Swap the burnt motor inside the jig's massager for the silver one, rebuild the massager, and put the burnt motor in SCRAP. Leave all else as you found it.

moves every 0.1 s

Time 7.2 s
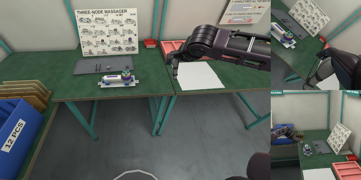C549 R539582350500600500488500599081t513490603i518589604m503590605r489590602l476588586e598538289

R499499499
B502498503
B509492511
B518484521
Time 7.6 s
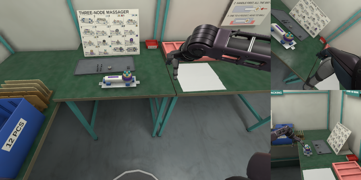C548 R539582350500600500488500599081t513490603i518589604m503590605r489590602l476588586e599539288

B528477531
R501503504 B535471539
B541466546
B545462551
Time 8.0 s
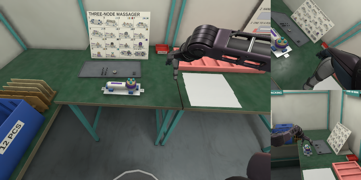C549 R539582350500600500488500599081t513490603i518589604m503590605r489590602l476588586e598539285

B548460554
B550460556
B549461555
B546463551
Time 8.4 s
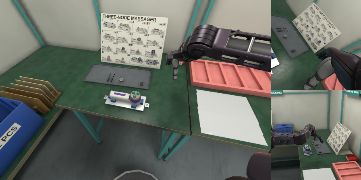C549 R538583350500600500488500599081t513490603i518589604m503590605r489590602l476588586e597538284

B542466547
B535471540
B527476532
B518484521
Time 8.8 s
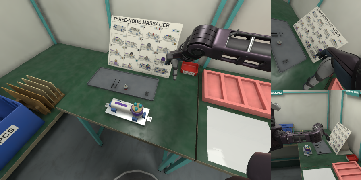C549 R538583349500600500488500599081t513490603i518589604m503590605r489590602l476588586e597538286

B510491512
hold
hold
hold
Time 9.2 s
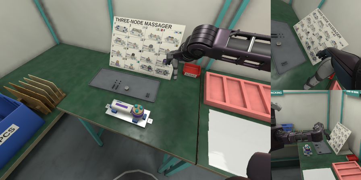C549 R538582350500600500488500599081t513490603i518589604m503590605r489590602l476588586e598538289

hold
hold
hold
hold
hold
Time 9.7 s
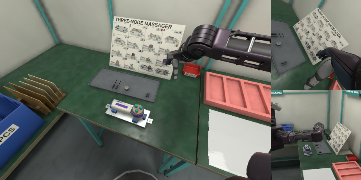C549 R539582350500600500488500599081t513490603i518589604m503590605r489590602l476588586e598538289

hold
Ri501500500r500493501l500499501
Rm501500500r500468497l501483506
Ri502500500m502500500r501447475l505456499
Rr502454458l506447476
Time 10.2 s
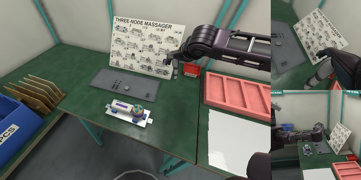C549 R539582350500600500488500599081t513490603i519589604m504590605r490557598l478568592e598538289

Rr502476461l504464460
Rr501495479l501488466
Rr500500491l500500484
Rr500500495l501500496
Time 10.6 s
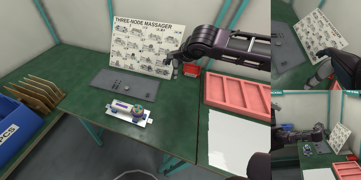C549 R539582350500600500488500599081t513489603i520589604m505590605r492533559l482533552e598538289

R495500496500497500500t500505501i500492501m500495500l500500498
R489501490501492501500
R483501484502487502500m500495500
R480501481503484502500t500505500i500498500m500495500
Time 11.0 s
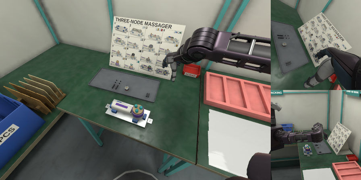C549 R535583346498600501477498597076t513494604i520581605m505585605r492533556l482533550e599539288

R478501480503483502500t500502500m500499500
R477501480502482502500t500515502i500493501m500494500r500501499l501500499
R477502480502482502500t500502500i500499500m500499500r500501500l501500500
R477502481502482502500t500515501i500494501m500493500r500500499l501500499
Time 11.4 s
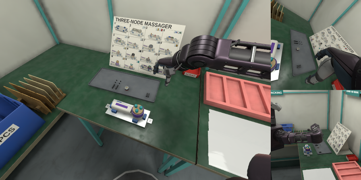C549 R525583338495600504453494588062t513503606i520577606m505580605r492534555l482533550e600541287

R478501481502482502500t500495499i500503499m501500500r500500501l500500501
R478501480502482502500m500501500
R478502480502483502500e500499501
R477502480502483502500i500502500
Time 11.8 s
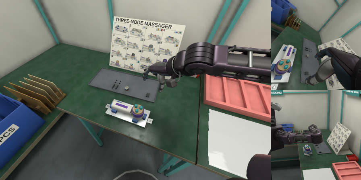C549 R516584330491599506432490573067t513500605i520579605m505580605r492534556l482533550e600541288

R478502481503482502500r500500499
R479504482503482502500
R482507484502483503500
R484510486502484502500
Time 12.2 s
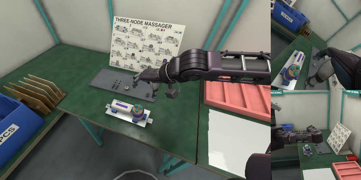C549 R508586323486599507416485553069t513499605i520580605m505580605r492534555l482533550e598542290

R486517488501488501500
R488526490500494501500
R492529493
R496525497
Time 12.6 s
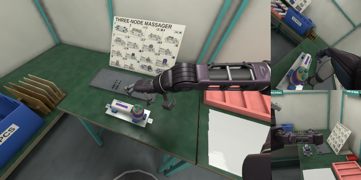C549 R503595319484599506411483543069t513499605i520580605m505580605r492534555l482533550e596547293

R499516499
R499507499
hold
R499500499
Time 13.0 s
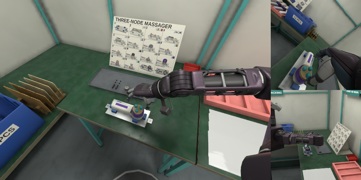C549 R503600319484599506411483543069t513499605i520580605m505580605r492534555l482533550e596550294

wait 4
R498499499
hold
hold
hold
R500507499e500499500
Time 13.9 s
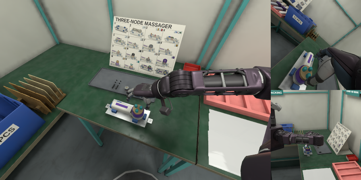C549 R503600319484599506411483543069t513499605i520580605m505580605r492534555l482533550e595550294

R500516499e499505501
R499523499
R499525498
R499522499
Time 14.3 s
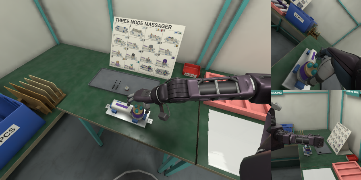C549 R503609318484599506411483543069t513499605i520580605m505580605r492534555l482533550e595554295

R499516499
R499508499
hold
hold
Rt500506500i500494500m500494500
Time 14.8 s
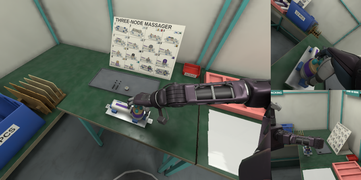C549 R503613318484599506411483543069t513499605i520580605m505580605r492534555l482533550e594557295

Rt500512500i500488500m500488500
Ri500489500m500488500
Rt500511500i500489500m500488500
Rt500499500i500498500m500499500
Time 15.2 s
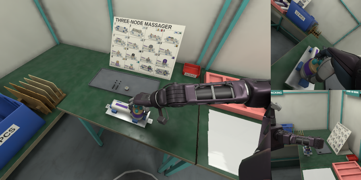C549 R503613318484599506411483543050t513507605i520569606m505570606r492534555l482533550e595557295

Rt501517498i499493499m500493498r500500499l500500499
Rt502535492i499485498m500485496r500500497l501500498
Rt504547484i498479496m499478493
Ri498478495l501500498
Rt504546483i498475494m500475492r500500498l500500498
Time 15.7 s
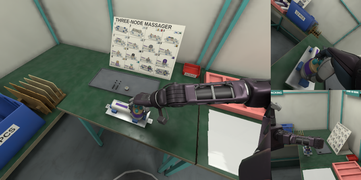C549 R503613318484599506411483543047t513509605i520569605m504570605r492534553l483533548e594557295

Rr500500498
Rm500475492r500500498l500500498
hold
Rt504546482r500500498l501501498
hold
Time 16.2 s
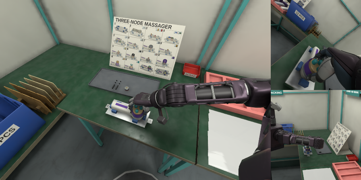C549 R503613318484599506411483543047t513509605i521568605m505569605r492534550l483533545e594557295

R498499500499500497500
R497498501498500494500r500501498l500500498
R497498501498500493500
R497498500498500493500
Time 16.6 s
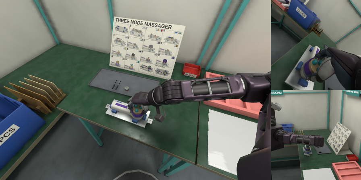C549 R502613319492600504410491543047t513509605i521567605m505569605r492534548l482534543e592555298

R497498500497500494500
R497499500497500494500
R497498501498500494500i497477495m500477493r499501499l500501500
R497498500499500495500
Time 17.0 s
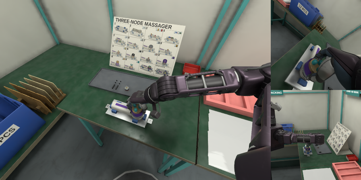C549 R502612319500600500410500544047t513509605i521568605m506569605r492535547l482534543e588552301

R498499499499500497500
hold
hold
R501498499502500505500t504543484i497478495m499478493r500501500l500501500
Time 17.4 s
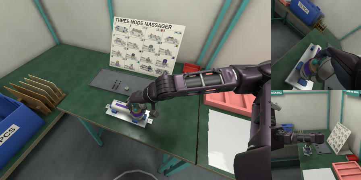C549 R502612319501600500410501544047t513509605i521568605m506569605r491535547l482534543e587551302

R502497498504500510500t504539488i497481496m499480494
R503495498505500512500t503535490i498483497m499482495
R503494498505499511500t503532492i498484498m499484496
R501491498503499507500t502531493i499485498m500485497
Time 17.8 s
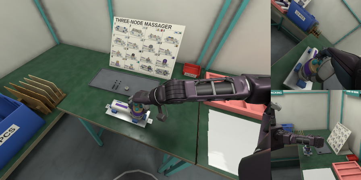C549 R503610319486599506411484543048t514509605i520568605m505569605r491536547l482535543e593555296

R499488499501500503500t502529494i498486498m500486497
R498491499t501528494
Rt501527495i498487498
Ri499487498m500487497
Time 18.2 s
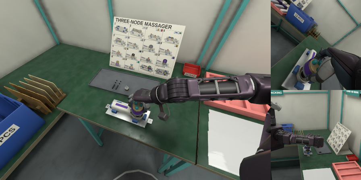C549 R503607318484599506411483543048t514508605i519568605m505569605r491536547l482535543e595554295

Rt500526495
hold
hold
Ri499488498
R500499500
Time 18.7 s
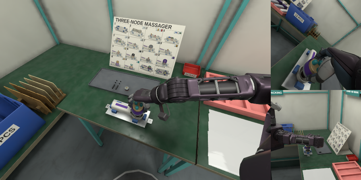C549 R503607318484599506411483543048t513508604i520568605m505569605r491536547l482535543e595554295

R500494505
R501490513
R503494526500500499500
R506500538
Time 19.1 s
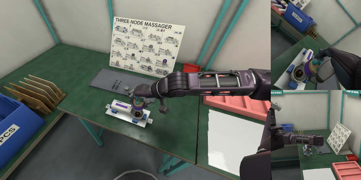C549 R504605324485599506411483543048t513508604i520568605m505569605r491536547l482535543e594551296

R507503546
R507503549500500499500
R507503549
R507504548e483502513
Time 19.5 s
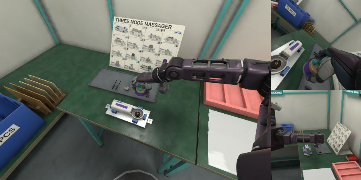C549 R507606345486599505411485543048t513508604i520568605m505569605r491536547l482535543e589550300

R507505547501499499500
R507507545
R505516532
R503525518
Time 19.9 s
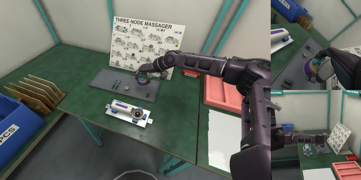C549 R510610363486599505410485542048t513508604i520568605m505569605r491536547l482535543e582555305

R501525507
R500521501
R499515499
R499509499
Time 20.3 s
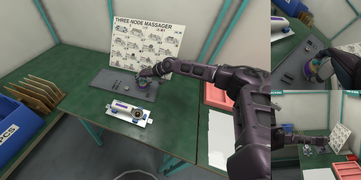C549 R510620365486599506410485542048t513508604i520568605m505569605r491536547l482535543e579562306

hold
R499501499t501519497i499491499m500491498
Rt500507500i500497500m500497500
Rt500499500i500501500m500501500
Rt500497500i500503500m500503500
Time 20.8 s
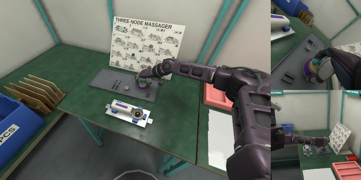C549 R510621365486599506410485542051t513506604i520569605m505570605r491536547l482535543e579562306

Rt500496500i500505500m500505500
Rt500489500i500513500m500513500r500498502l500498502
Rt500492500i500510500m500509500r500497503l500499502
Rt500496500i500506500m500505500r500499505l501498504
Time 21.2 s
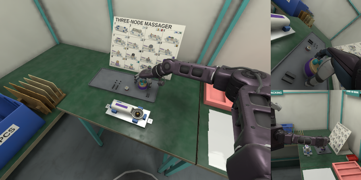C549 R510621365486599506410485542071t512497605i520580605m505581605r491534549l481534545e579562306

R499498499t500501500r500500503
R499492499m500499500r500500502l500500502
R500485499i500499500r500500502l500500501e503489500
R500479499l500500501
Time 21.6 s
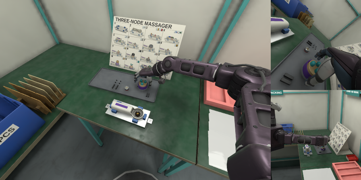C549 R510616365486599506410485542070t512498605i520580605m505580605r492534553l482533547e580560306

R499475499r500500502l500500501
R499476499r500500502l500500501
R499482499l500500501
R500490499
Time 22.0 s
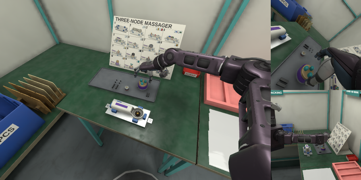C549 R510608365486599506410485542069t512498605i520580605m505580605r492534555l482533549e581555306

Rr500500501l501500501
R499499499
hold
Rl500500501
hold
Ri499501500m500499500
Rt500498500i498503500m499489498
Rt500495500i495506500m499467484
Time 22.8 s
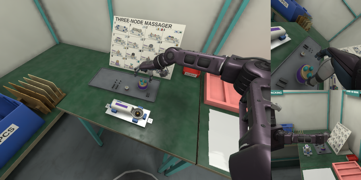C549 R510607365486599506410485542069t512498605i519581605m505577605r492534556l482533550e581554306

Rt500493499i494507499m500461469
Rt501494499i495505499m501472464
Rt500496499i497503499m501487475
hold
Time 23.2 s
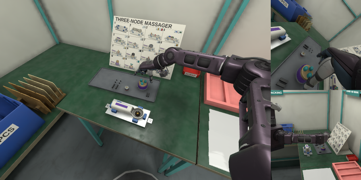C549 R510607365486599506410485542060t513490604i513588604m505538569r492534556l482533550e581554306

Rm500498494
Rm500500496
R499499495499504499500t500511501i500489501
R498499488499511499500
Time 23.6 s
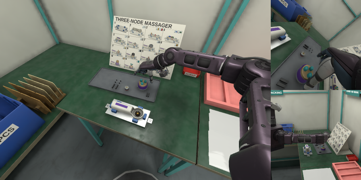C549 R510608364487599506411486544057t513492604i513586605m505537563r492534556l482533550e581553306

R496498483499516499500t500514501i500485501
R496497479498517499500t500511500i500487500e505472495
R496497478498518500500t500512500i500487500
R495498478498519500500t500512500i500488500
